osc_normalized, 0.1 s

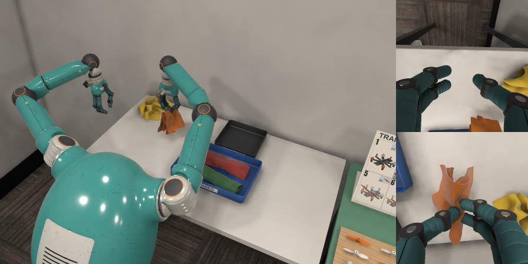R 587 61 154, 6 2 -100, 6 100 3, 0, tips 0 -11 143, 12 4 144, -12 4 145. L 498 336 121, 6 -18 -98, 100 -2 6, 30, tips 0 24 146, 12 -23 147, -12 -23 147. Base. Camera -632 -590 1163, 71 29 -64, 42 -91 5

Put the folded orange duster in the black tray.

[0.042, -0.049, 0.000, 0.000, -0.012, -0.007, 1.00, 0.000, 0.000, 0.000, 0.000, 0.000, 0.000, 0.000, 0.000, 0.000, 0.000, 0.000, 0.000, 0.000, 0.000, 0.000, 0.53, 0.000, 0.000, 0.000, 0.000, 0.000, 0.000, 0.000, 0.000, 0.000, 0.000, 0.000, 0.000]
